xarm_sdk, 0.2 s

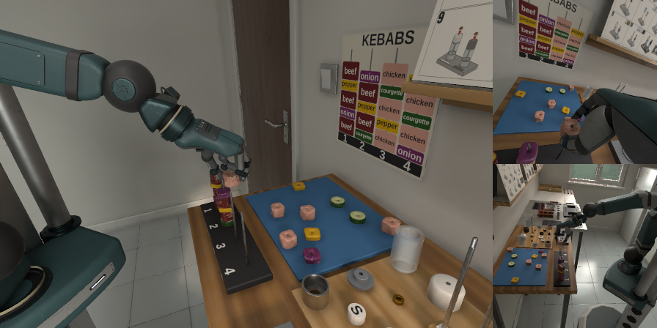R 413 288 176, -6 33 -94, 98 20 0, 18, tips 16 23 124, 15 67 125, 7 44 64. Base. Camera 654 -104 406, -42 81 -41, 90 43 -9
arm.set_servo_cartesian([413.1, 287.6, 176.5, 179.9, -19.8, 101.3])
arm.set_gripper_position(158)
arm.move_thumb(15.5, 23.0, 124.3)
arm.move_index(15.2, 67.3, 125.3)
arm.move_middle(6.7, 44.4, 64.2)
base.move(0.0, 0.0, 0.0)

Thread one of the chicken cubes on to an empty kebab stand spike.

arm.set_servo_cartesian([411.5, 277.8, 170.3, 180.2, -19.5, 100.6])
arm.set_gripper_position(25)
arm.move_thumb(15.2, 30.9, 122.6)
arm.move_index(16.1, 59.9, 123.7)
arm.move_middle(6.7, 44.4, 64.1)
